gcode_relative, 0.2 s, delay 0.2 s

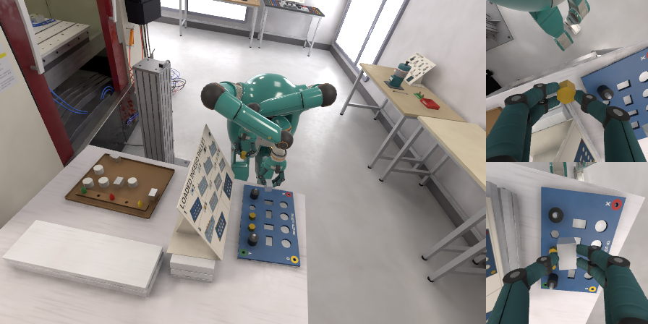R 446 -120 194, 0 0 -100, 15 99 0, 23, tips 0 -20 145, 12 20 146, -12 20 146. L 244 -183 192, -2 0 -100, 73 68 -2, 20, tips 0 18 145, 12 -19 146, -12 -17 146. Base. Camera 1112 -529 969, -69 28 -67, 24 96 15

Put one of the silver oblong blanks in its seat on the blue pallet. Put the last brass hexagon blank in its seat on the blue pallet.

T1 G91 G1 X0.0 Y0.0 Z0.0 A0.0 B0.0 C0.0 S8.2
T2 G91 G1 X0.0 Y0.0 Z0.0 A0.0 B0.0 C0.0 S4.8
M100 (base) 23.5 4.0 2.1
